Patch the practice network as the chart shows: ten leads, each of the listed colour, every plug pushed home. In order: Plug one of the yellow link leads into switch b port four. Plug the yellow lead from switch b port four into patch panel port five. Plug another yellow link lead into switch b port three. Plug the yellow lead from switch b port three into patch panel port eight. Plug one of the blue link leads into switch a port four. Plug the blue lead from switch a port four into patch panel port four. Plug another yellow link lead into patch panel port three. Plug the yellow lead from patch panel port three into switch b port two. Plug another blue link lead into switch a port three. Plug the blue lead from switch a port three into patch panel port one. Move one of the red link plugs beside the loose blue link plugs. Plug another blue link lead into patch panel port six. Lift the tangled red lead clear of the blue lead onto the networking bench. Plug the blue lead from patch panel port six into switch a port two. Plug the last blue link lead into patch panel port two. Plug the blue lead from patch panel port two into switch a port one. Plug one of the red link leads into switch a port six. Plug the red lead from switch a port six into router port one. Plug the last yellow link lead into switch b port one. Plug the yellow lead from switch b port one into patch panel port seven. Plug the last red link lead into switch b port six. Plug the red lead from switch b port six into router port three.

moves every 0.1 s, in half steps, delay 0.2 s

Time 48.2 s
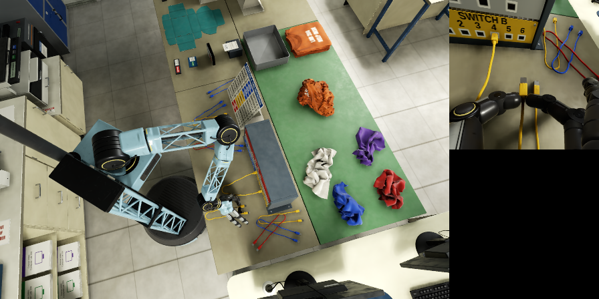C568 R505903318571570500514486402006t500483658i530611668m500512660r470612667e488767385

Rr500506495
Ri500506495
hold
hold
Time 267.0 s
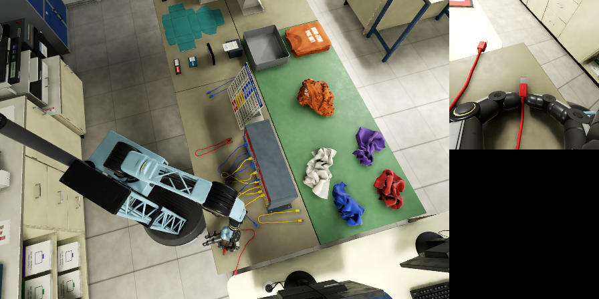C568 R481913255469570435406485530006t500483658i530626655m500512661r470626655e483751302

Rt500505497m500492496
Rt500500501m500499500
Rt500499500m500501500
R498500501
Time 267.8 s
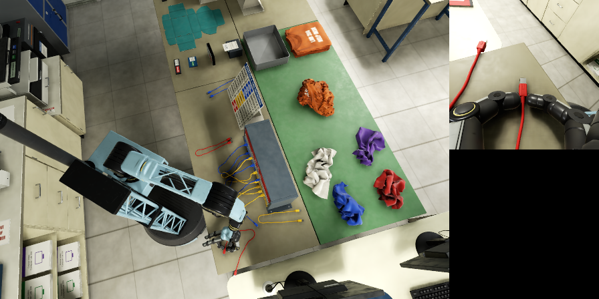C568 R480913255469570435406486530009t500482659i530626655m500514661r470626655e483752302

Rt500497499
Ri500499501r500499501
hold
hold
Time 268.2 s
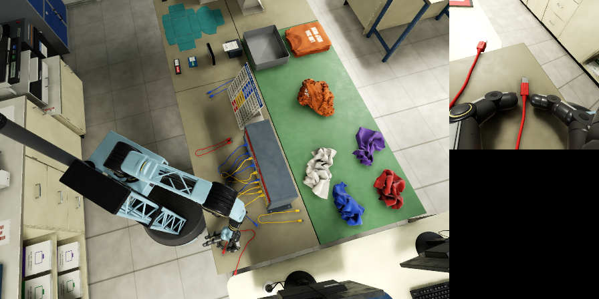C568 R480913255469570435406486530019t500477658i530625656m500520660r470625656e483752302

hold
R500498500
Re497500493
R500498500
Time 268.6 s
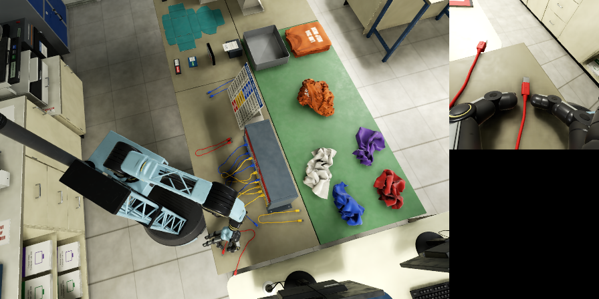C568 R480913255469570435406486530020t500477657i530625656m500520660r470624657e483751302

R500498500
R500496500
R500486500
R500470500
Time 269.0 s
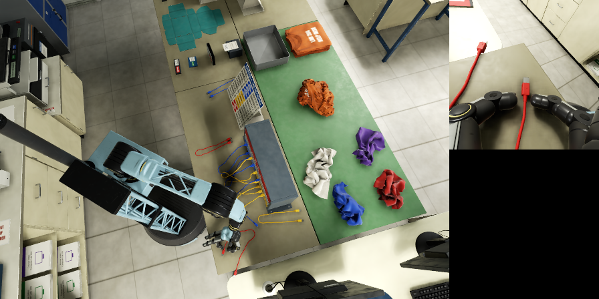C568 R480913255469570435406486530020t500477657i530625656m500520660r470624657e482751301

R500454500
R500442500
R500448500
R500472500
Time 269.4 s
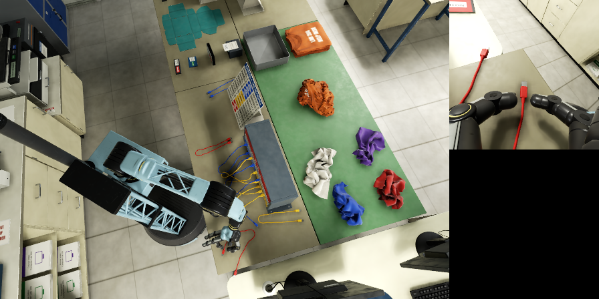C568 R480904255469570435405486529020t500477657i530625657m500520660r470624657e481743302

R498494501
hold
hold
R515478517500484500500
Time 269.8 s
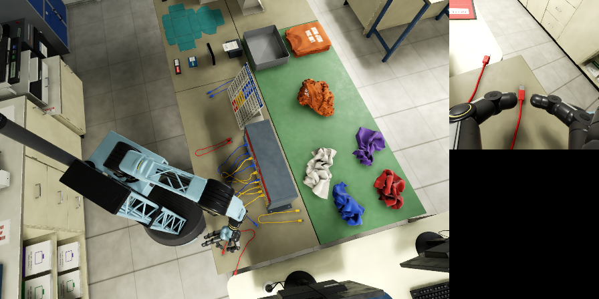C568 R480901255469570435406486530020t500477657i530625657m500520660r470624657e480740302

R532458536500466500500
R549442557500450500500e505434566
R555444565500440500500e503438567
R561456568500434500500e503448567
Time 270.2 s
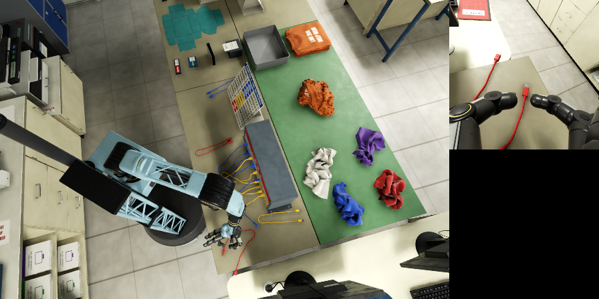C568 R485896260479570431402485515020t500477657i530625657m500520660r470624657e481735306

R563472572500434500500e505468557
R564486574500432500500e505482544
R565492573499432498500e505490529
R565506573501432497500
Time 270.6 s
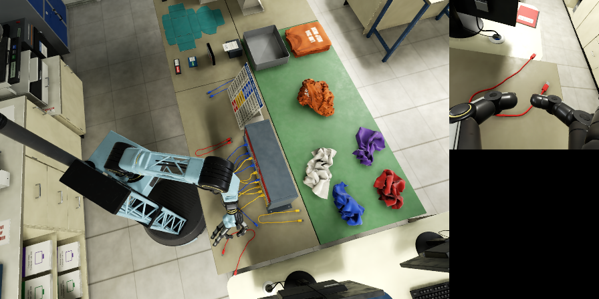C568 R500887276516570430408485464020t500477657i530625657m500520660r470624657e481724321

R565522573501432497500
R566544569502434499500
R563560559502440499500
R550568532502460499500
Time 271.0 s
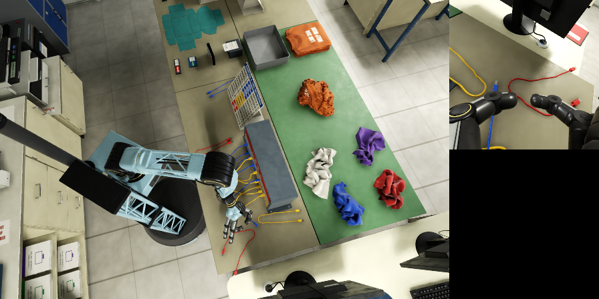C568 R514891291546570445434485426020t500477657i530625657m500520660r470624657e484727324

R537566507501480497500
R520542495
hold
hold
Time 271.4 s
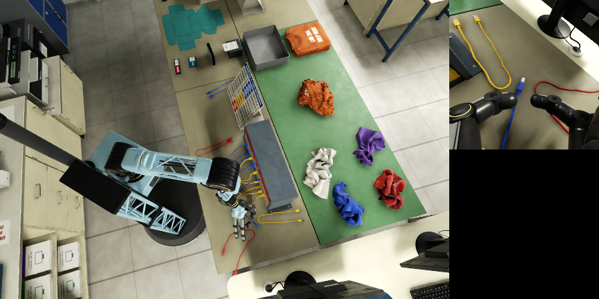C568 R522902296555570454449485415020t500477657i530625657m500520660r470624657e487737323

R497500499
hold
hold
R500500500
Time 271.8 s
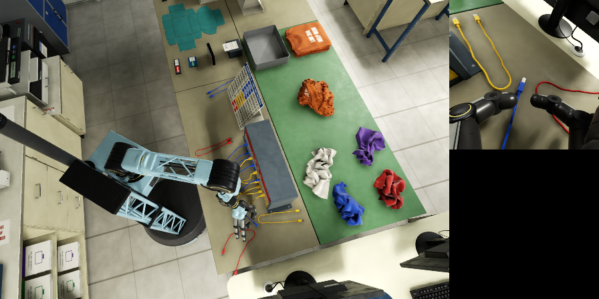C568 R522903295556570455449485415020t500477657i530625657m500520660r470624657e487740322

hold
R500502500
hold
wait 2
R501500497500490500500
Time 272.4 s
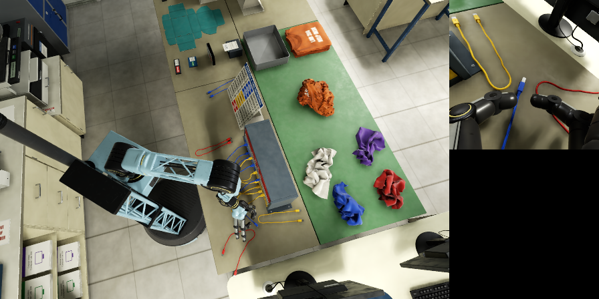C568 R522903295556570455449486415020t500477657i530625657m500520660r470624657e487740322

R503500492500480500500
R503500488502472499500
R504500485502466499500
R507500486502462499500
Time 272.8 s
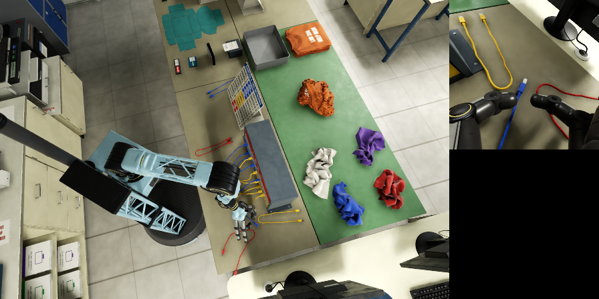C568 R523903294561570461459485410020t500477657i530625657m500520660r470624657e486740318

R507500486502462499500
R507500486502462499500
R505502487504462500500
R505502487504462500500
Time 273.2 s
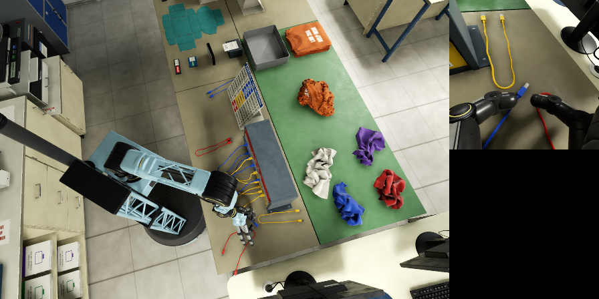C568 R525903292568570478484486402020t500477657i530625657m500520660r470624657e482740307

R506500484502462499500
R507500486502460499500
R507500486503460501500
R504500485504462500500
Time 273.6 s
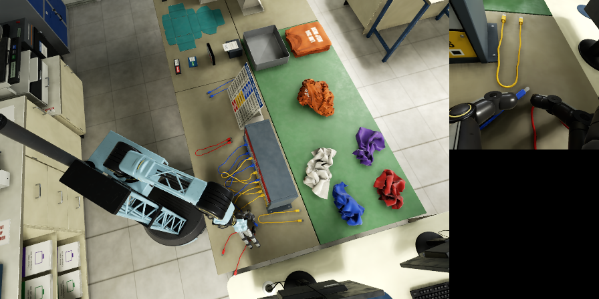C568 R526904290571570495507486401020t500477657i530625657m500520660r470624657e479740299

R505500487504466498500
R504500489502472499500
R503500492501478502500
R500500496501488502500
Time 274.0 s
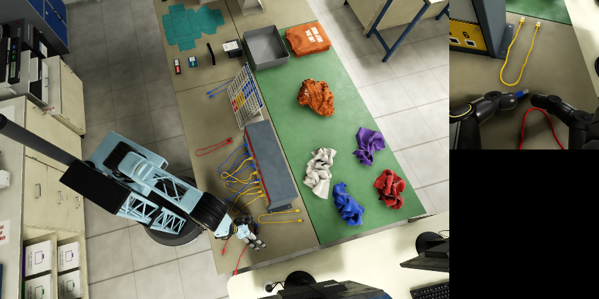C568 R527904287570570515533487406020t500477657i530625657m500520660r470624657e473741287

R501500497502494499500
hold
hold
hold
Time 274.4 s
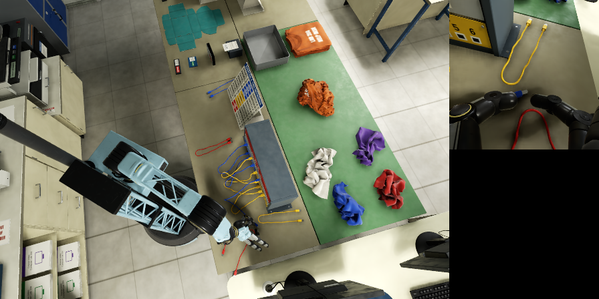C568 R527904287569570520539488409020t500477657i530625657m500520660r470624657e471741286

hold
R511510499
R522522499
R526528499
R521526497
R512520497
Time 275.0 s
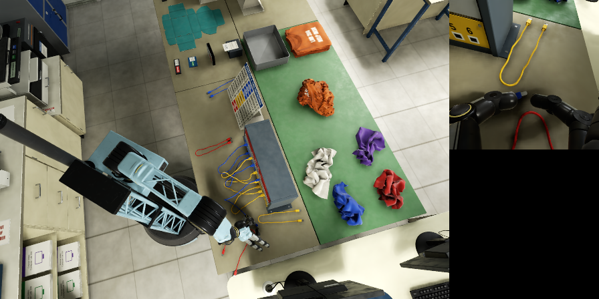C568 R530907286569570520539488409020t500477657i530625657m500520660r470624657e472745285

R506516499
hold
R502506499t500500501
hold
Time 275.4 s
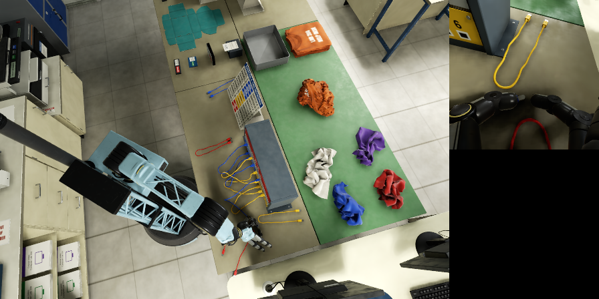C568 R532910286569570520539488409019t500477657i530625657m500520660r470624657e473748285

Rt500499502
Rt500499503
hold
Rt500498503
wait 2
R496504497
R494502496t500497503
R493502494
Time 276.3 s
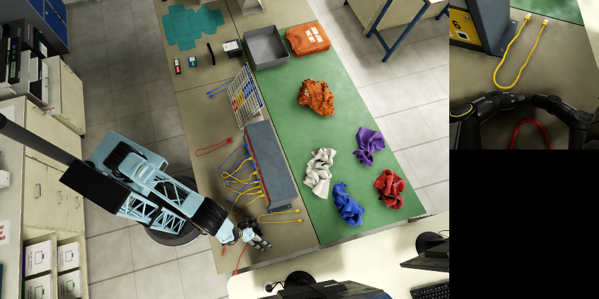C568 R533910286569570520539489408019t500478657i530625657m500520660r470624657e473748285

R490502494
R489502490
R486502489t500498501
R486504489
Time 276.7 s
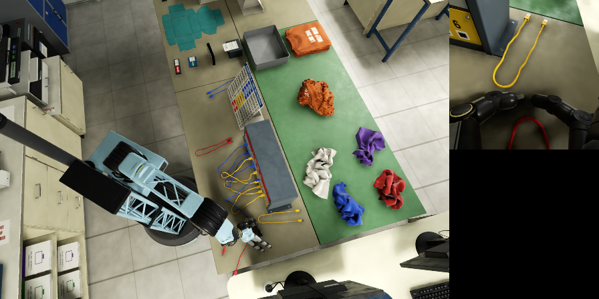C568 R532910285569570520539489408020t500477659i530625657m500520660r470624657e473748284

R489506490
R490504489t500500499
R489502490t500501499
R491488495500504500500t500501498
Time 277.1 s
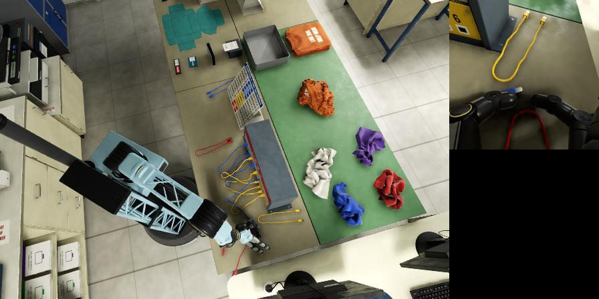C568 R529911283569570520539488408021t500476660i530625657m500520660r470624657e472748283

R495472503500508500500t500501499
R497470508498518501500
R493480514498528501500
R491492518498536501500
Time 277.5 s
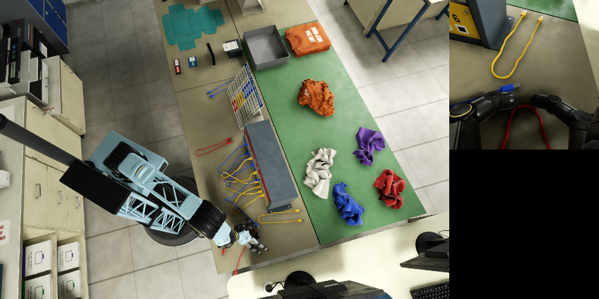C568 R528907282570570517535488407020t500477658i530625657m500520660r470624657e471744284

R491494518498538501500
R488496517497540499500
R488496517497540499500
R488498517497540499500
